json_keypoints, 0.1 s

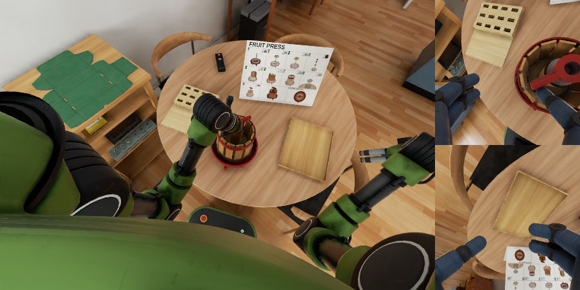R 491 -440 998, 30 13 -95, -38 92 1, 52, tips 0 -35 132, 12 34 133, -12 34 133. L 443 121 1014, 36 35 -86, 17 -94 -31, 77, tips 0 48 145, 12 -46 147, -12 -45 147. Base. Camera 91 16 1619, 41 12 -90, 29 -96 0
{"right": {"points": [455.6, -455.4, 1111.7, 504.7, -473.2, 997.9, 477.3, -407.0, 998.2], "thumb": [0.0, -35.0, 131.9], "index": [11.5, 34.0, 133.4], "middle": [-11.5, 33.7, 132.8]}, "left": {"points": [398.9, 78.7, 1117.1, 450.7, 75.7, 998.6, 434.6, 166.1, 1028.7], "thumb": [0.0, 48.1, 145.3], "index": [11.5, -46.0, 146.6], "middle": [-11.5, -45.5, 146.8]}, "base": [0.0, 0.0, 0.000]}

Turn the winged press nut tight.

{"right": {"points": [455.3, -455.4, 1111.7, 504.5, -473.4, 997.9, 477.0, -406.8, 998.3], "thumb": [0.0, -34.5, 131.7], "index": [11.5, 34.7, 132.9], "middle": [-11.5, 34.0, 132.9]}, "left": {"points": [398.9, 78.3, 1117.1, 450.7, 76.5, 998.9, 434.7, 165.1, 1028.6], "thumb": [0.0, 46.4, 145.3], "index": [11.5, -45.5, 147.3], "middle": [-11.5, -45.8, 146.8]}, "base": [-0.2, 0.0, 0.000]}
